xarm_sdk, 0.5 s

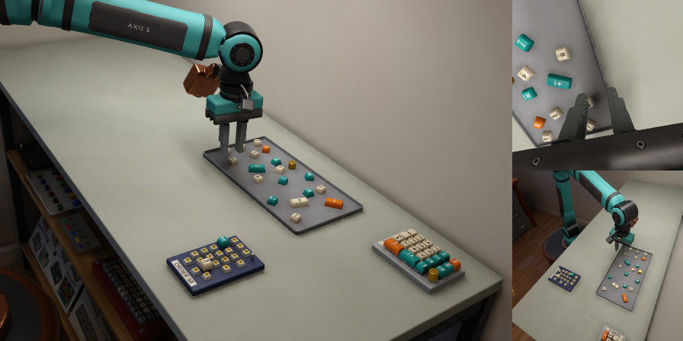R 663 -202 65, 0 -1 -100, -100 -3 0, 26. Camera 138 -1164 658, 45 73 -51, 87 -48 8
arm.set_servo_cartesian([662.8, -202.1, 65.2, 179.8, -0.3, -88.5])
arm.set_gripper_position(201)

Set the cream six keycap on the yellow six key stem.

arm.set_servo_cartesian([683.7, -170.5, 39.9, 179.9, 0.0, -79.0])
